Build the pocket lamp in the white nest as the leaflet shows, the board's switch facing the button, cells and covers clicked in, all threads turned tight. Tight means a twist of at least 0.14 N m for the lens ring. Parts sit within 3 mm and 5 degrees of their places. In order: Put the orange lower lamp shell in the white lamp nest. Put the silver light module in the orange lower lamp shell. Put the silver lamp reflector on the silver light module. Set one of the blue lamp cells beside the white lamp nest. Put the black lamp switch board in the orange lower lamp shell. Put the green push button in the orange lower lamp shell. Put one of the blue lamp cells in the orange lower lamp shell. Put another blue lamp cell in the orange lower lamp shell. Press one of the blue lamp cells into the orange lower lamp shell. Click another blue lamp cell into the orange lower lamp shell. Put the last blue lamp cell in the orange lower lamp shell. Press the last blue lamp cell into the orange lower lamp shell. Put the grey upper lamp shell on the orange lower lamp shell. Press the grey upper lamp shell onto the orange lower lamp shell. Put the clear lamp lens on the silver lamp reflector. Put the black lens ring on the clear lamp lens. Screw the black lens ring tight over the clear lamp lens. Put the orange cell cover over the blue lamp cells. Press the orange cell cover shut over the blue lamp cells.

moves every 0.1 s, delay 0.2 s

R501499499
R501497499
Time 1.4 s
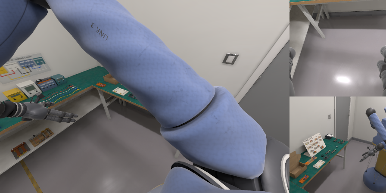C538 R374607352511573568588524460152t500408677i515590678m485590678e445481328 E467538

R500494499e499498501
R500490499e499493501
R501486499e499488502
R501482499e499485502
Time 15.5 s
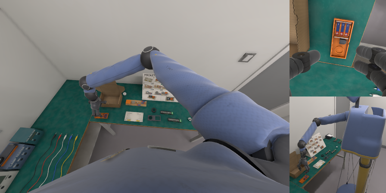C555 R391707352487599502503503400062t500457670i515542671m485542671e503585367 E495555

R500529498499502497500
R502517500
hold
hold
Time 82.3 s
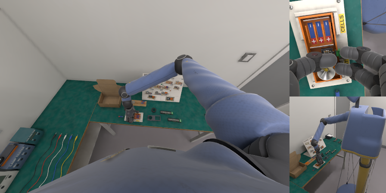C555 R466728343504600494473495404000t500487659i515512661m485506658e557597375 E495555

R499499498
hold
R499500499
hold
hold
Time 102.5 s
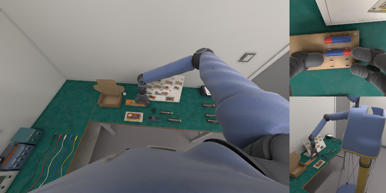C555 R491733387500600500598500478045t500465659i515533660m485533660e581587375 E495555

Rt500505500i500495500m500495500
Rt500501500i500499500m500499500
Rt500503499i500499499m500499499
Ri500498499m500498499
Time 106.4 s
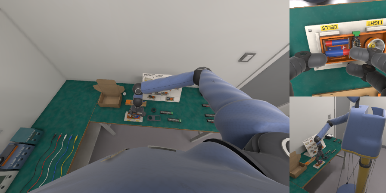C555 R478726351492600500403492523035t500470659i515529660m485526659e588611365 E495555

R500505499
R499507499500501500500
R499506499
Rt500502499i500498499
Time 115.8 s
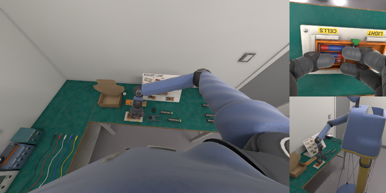C555 R476730349489599501401489507010t500483659i515516660m485515660e588613364 E495555

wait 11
Rt500499500
hold
hold
Rt500499501
hold
hold
R499490498501494499500t500492501i500506500m500507500
R499482496502486499500t500482502i500514500m500515500
R499481494503475498500t500480503i500522507m500522507
R500485490503466497500t500483511i500521516m500521516e488480512
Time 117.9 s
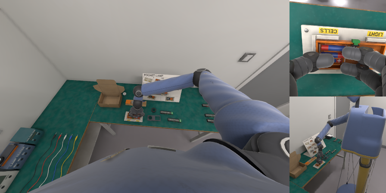C555 R476728349489599501401489503013t500481659i515517660m485517660e588612364 E495555

R499489488503462496500t500483515i500516514m500516514
R500493486502461496500t500489513i500509509m500509509
R500497486502461497500i500507504m500507504
R500498486502461497500e485488507
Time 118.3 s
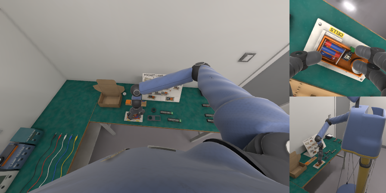C555 R476722345492600501410494456062t500457670i515542674m485542674e583604369 E495555

R501499486502461496500e482487508
R500500485501462497500e481490506
R499504485500465497500t500498500
R500507487500470497500
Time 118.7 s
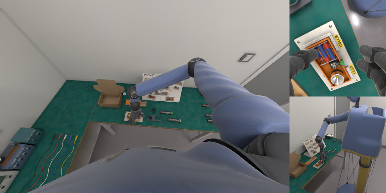C555 R477721339496600501451499413075t500451677i515549678m485549678e575599372 E495555

R500505491500482498500
hold
hold
hold
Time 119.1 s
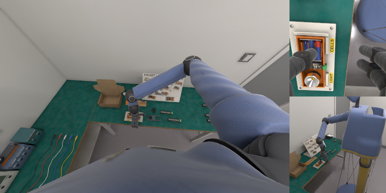C555 R477723334500600501493501400077t500449677i515549678m485549678e569598374 E495555

R499501501t500505496i500495496m500495496
R499503503499500500500
R499503503t500505495i500493493m500493493
R499502502t500504500i500497500m500497500
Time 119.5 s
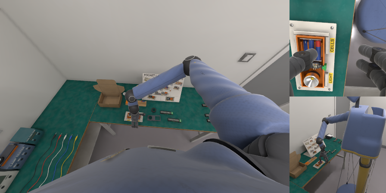C555 R477724335500600500493500400071t500452675i515546676m485546676e569598374 E495555

R499501501t500515497i500490498m500490498
R499501501t500504498i500498500m500498500
Rt500513496i500490497m500490497
Rt500520493i500485495m500485495
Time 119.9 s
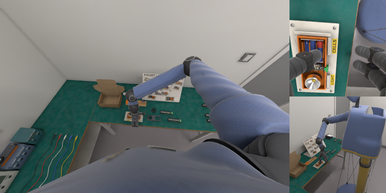C555 R477725336500600500493500400053t500463672i515538673m485538673e570599373 E495555

Rt500493498i500505498m500505498
Rt500495499i500504500m500504500
Rt500483501i500512501m500512501
hold
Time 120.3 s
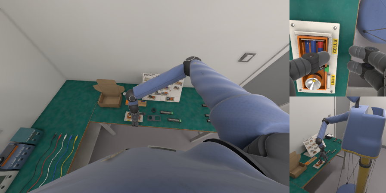C555 R477726336500600500493500400032t500475667i515529669m485529669e570599373 E495555

R500499500
R500499503
R500499505
R499499505
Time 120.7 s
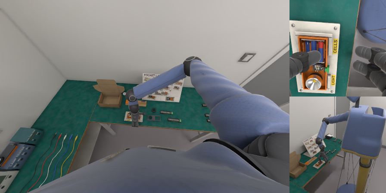C555 R477726337500600500493500400059t500458668i515540670m485540670e570599373 E495555

R499499504
hold
hold
hold
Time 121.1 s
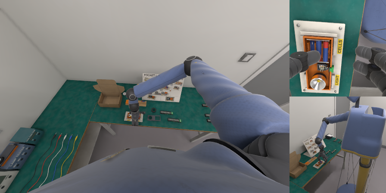C555 R477726339500600500493500400060t500458668i515540670m485540670e571598374 E495555

R500499496
R500500493
R499501493
R499502495
R499502497
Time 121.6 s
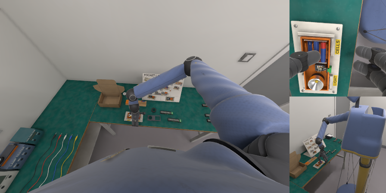C555 R478726337500600500493500400060t500458668i515540670m485540670e571599373 E495555

R499503498
R499503499
R499502499
hold
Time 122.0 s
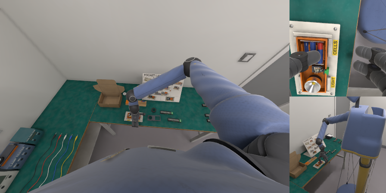C555 R477727336500600500493500400060t500458668i515540670m485540670e570600373 E495555

R499500499t500501500
R499500498
Rt500499500
R499500497t500499500
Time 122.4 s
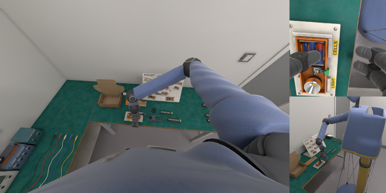C555 R477728337500600500493500400059t500458668i515540670m485540670e570600373 E495555

hold
R500499498
R500498498
R499497498
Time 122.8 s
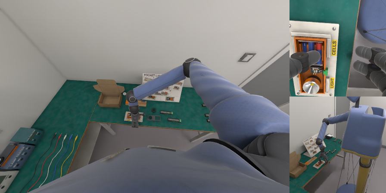C555 R477728336500600500493500400061t500457668i515540670m485540670e570601373 E495555

R499497498t500500501
hold
R499498498
R499497498t500501500
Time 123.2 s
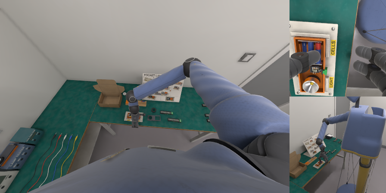C555 R477727335500600500493500400061t500457668i515540670m485540670e570600373 E495555

R499497498
R499498497
R499498497
R499498497
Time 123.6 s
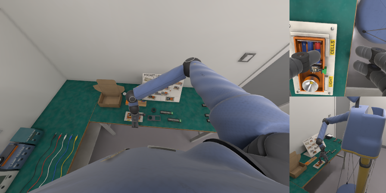C555 R477727335500600500493500400060t500458669i515540670m485540670e570600373 E495555

hold
R499499497
R499499497
R499499497
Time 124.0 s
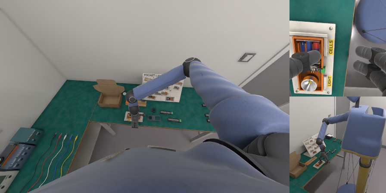C555 R477726334500600500493500400060t500458669i515540670m485540670e570600373 E495555

R499499497
hold
hold
hold
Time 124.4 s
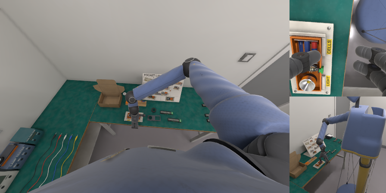C555 R477726333500600500493500400060t500458669i515540670m485540670e569601373 E495555

R499498501500500499500
R499497502
R499498504
R500499505e502496501
R500500504e503496501
